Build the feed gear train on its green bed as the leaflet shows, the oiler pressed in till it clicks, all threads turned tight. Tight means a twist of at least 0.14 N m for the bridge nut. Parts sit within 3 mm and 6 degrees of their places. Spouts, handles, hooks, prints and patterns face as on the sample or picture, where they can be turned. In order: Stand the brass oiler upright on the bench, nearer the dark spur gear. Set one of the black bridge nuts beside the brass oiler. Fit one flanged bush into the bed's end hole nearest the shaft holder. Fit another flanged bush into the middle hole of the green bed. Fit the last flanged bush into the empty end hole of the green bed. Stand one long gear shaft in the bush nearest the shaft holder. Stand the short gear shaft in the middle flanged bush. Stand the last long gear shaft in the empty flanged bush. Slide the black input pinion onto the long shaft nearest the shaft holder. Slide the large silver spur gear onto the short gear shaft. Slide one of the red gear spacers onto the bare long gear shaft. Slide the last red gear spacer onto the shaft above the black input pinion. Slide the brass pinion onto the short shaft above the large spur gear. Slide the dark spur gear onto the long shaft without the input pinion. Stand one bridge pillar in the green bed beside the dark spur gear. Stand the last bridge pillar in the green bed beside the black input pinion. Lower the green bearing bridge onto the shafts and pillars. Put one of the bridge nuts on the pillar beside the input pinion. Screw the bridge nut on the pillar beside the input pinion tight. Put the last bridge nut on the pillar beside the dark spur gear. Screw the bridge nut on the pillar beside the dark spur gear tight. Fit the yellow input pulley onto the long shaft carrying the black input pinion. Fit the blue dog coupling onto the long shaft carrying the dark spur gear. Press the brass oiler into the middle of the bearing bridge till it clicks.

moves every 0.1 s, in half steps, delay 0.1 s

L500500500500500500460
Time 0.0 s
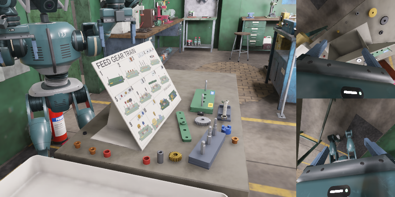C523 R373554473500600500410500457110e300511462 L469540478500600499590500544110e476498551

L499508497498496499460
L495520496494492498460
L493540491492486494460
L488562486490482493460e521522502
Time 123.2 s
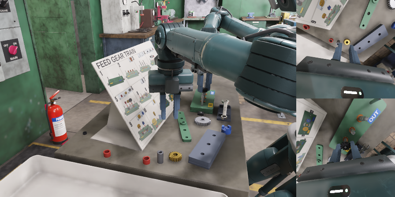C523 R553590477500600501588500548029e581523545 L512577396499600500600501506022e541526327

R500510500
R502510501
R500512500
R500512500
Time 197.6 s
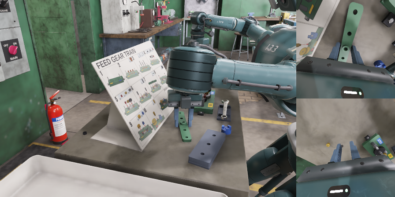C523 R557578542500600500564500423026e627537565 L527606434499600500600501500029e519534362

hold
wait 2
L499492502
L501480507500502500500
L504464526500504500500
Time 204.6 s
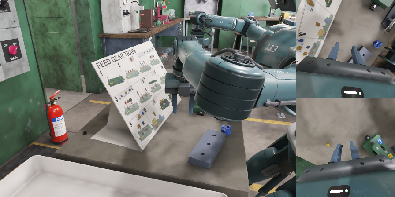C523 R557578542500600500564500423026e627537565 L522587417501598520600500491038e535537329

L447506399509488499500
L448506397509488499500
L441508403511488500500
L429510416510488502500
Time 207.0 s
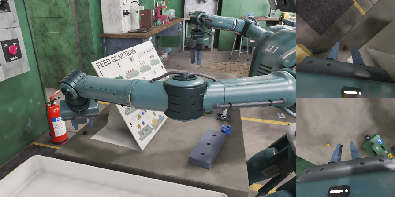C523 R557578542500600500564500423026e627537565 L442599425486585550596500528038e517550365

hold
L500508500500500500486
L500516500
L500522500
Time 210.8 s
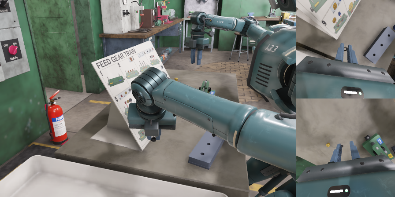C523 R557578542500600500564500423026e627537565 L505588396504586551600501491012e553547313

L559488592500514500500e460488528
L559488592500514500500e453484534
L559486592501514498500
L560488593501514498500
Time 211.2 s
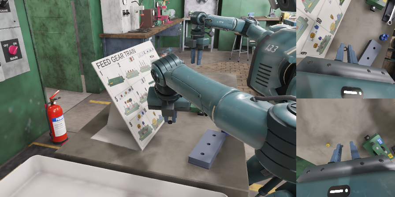C523 R557578542500600501564500423026e627537565 L517586415510586550598500481012e543545320

L560490593500514500500
L560488593502512501500e444480561
L559488592502512501500
L559488590500512500500
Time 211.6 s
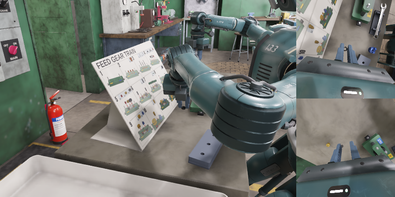C523 R557578542500600501564500423026e627537565 L530583434514586549596501472012e531541333

L561488591500512500500
L560488593502510501500e454474598
L559490592503508499500e462472599
L555494586501508498500
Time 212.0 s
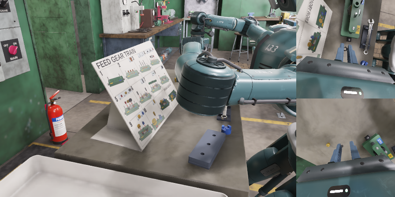C523 R557578542500600501564500423026e627537565 L543581454518586548593501464012e521536354

L549502575500508500500
L536508554502506501500
L520516530502504501500
L508516512
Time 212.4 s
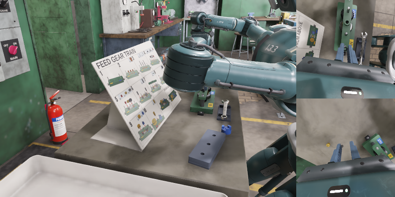C523 R557578542500600501564500423026e627537565 L551583466520586547592501460012e518534368

L503512503500502500500
L500506500
hold
hold
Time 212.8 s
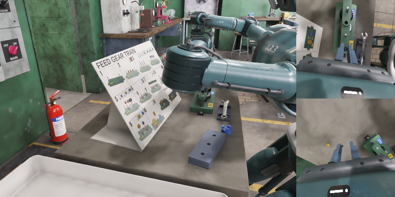C523 R557578542500600500564500423026e627537565 L551584466520586547591501459012e517535369

hold
L500504500
L500508500
L500510500
L500510500
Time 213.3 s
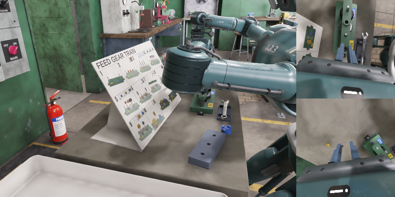C523 R557578542500600500564500423026e627537565 L551586466520586547591501459012e517536369

L500512500
L500512500
L500500500
hold
hold
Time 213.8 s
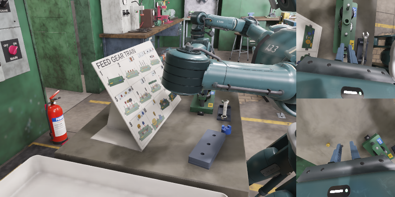C523 R557578542500600500564500423026e627537565 L551587466520586547591501459011e517537369

hold
hold
hold
L500500500500500500510
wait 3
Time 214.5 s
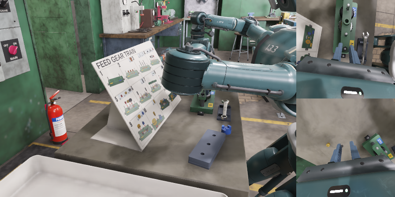C523 R557578542500600500564500423026e627537565 L551587466520586547591501459021e517537369

hold
L499500497490500504500
L499500497476500510500
L499500497469500513500
L499502497466500514500
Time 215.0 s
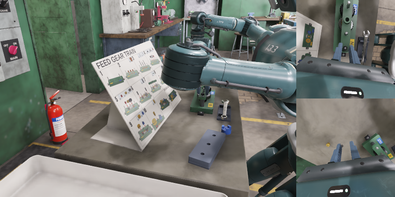C523 R557578542500600501564500423026e627537565 L551587466517591538591500459021e518531376

L498504495465500516500
L497504497467500516500
L499502497467500516500
L499502497468500515500
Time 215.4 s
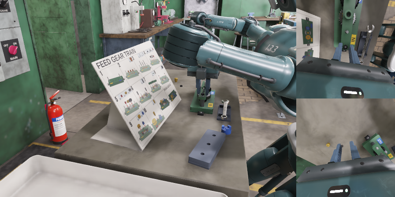C523 R557578542500600501564500423026e627537565 L550587465506599514591501459021e521524390

L499502497476500511500
hold
L498500499497500501500
hold
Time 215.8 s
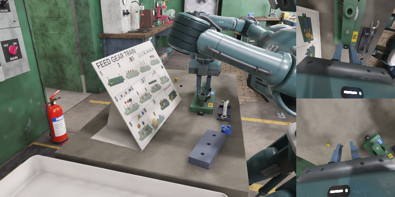C523 R557578542500600501564500423026e627537565 L550588465499600500591501459021e523521396

hold
L502500501500498500500
L500500500500492500500
L500500500500462500500
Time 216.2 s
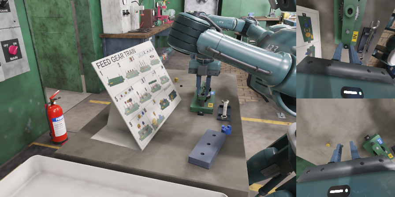C523 R557578542500600500564500423026e627537565 L550588465499600500592500460021e523521396

L500500500500424500500e510476498
L500500500500402500500
L500500500500396500500
L500500500500394500500
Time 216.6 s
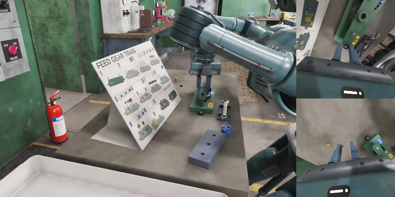C523 R557578542500600500564500423026e627537565 L550588465500600500600500504021e524518396

L500500500502394501500
L500500500500394500500
L501500498500394500500e520464504
L500500500500394500500
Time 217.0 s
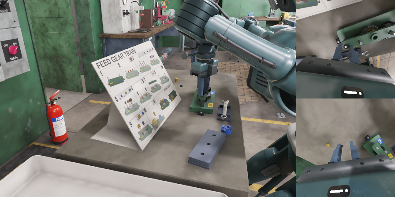C523 R557578542500600500564500423026e627537565 L550588465500600500561500579021e528510397

L500500500500396500500
L500500500500424500500
L500500500500466500500
hold
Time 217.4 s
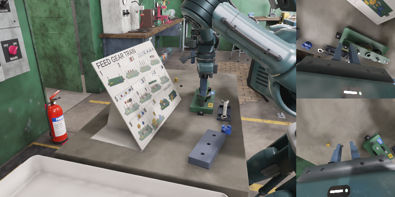C523 R557578542500600501564500423026e627537565 L550588465500600501506499600021e531506397

L500500500500500500500
hold
L500500500500500500478
L500500500500504500500
L500500500500508500500
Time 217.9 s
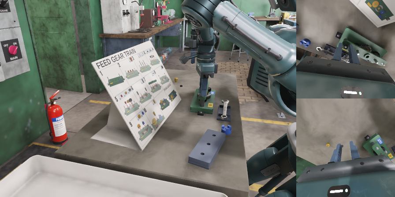C523 R557578542500600500564500423026e627537565 L550588465500600501504499600013e531506398

L500500500500540500500
L501500498500582500500
L501500498500608500500
L501500498500614500500
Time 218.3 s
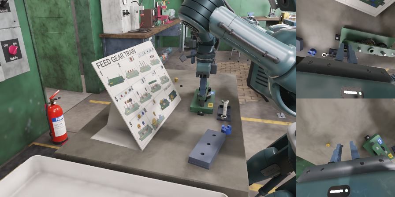C523 R557578542500600500564500423026e627537565 L550588465500600501551500586012e528510397

L501500498500616500500
L501500498500616500500e486528498
L501500498500616500500
L499500497499616502500
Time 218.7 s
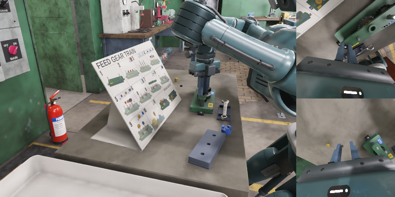C523 R557578542500600500564500423026e627537565 L550588465500600501598500519012e525517396

L499500497500616500500
L499500497500616500500
L499502497500616500500
L499502497499616502500e493520501
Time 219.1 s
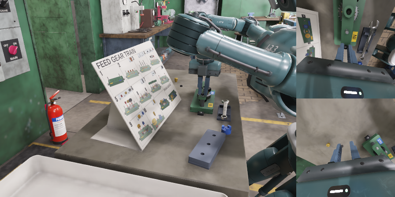C523 R557578542500600500564500423026e627537565 L550588465500600501580500440012e522524396

L498502499499616502500
L498502499500616500500
L498502499500616500500
L498502499500616500500
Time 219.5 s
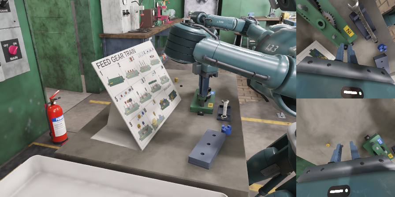C523 R557578542500600500564500423026e627537565 L550588465500600500508500400012e520528396

L498502499500616500500
L498502499500616500500e498514504
L498502499500616500500
L498502499499618502500
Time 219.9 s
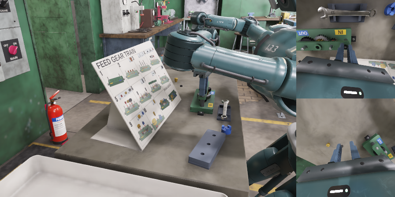C523 R557578542500600500564500423026e627537565 L550588465500600500431500428012e519532396

L498502499500616500500
L500502500500614500500
L500502500499582502500
L500502500500538500500
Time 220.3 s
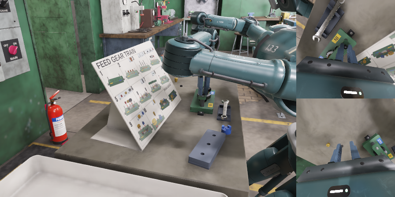C523 R557578542500600500564500423026e627537565 L550588465500600500400500494012e519536397

L500502500500510500500
hold
L500502500500500500510
L500502500500496500500
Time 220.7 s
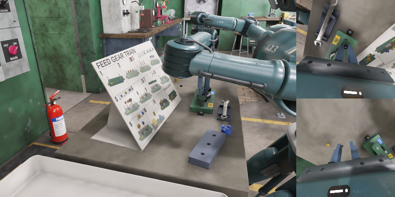C523 R557578542500600500564500423026e627537565 L550588465500600500400500499012e519536397

L500502500500492500500
L500502500499458502500
L500502500499414502500e503482499
L499502502502388501500
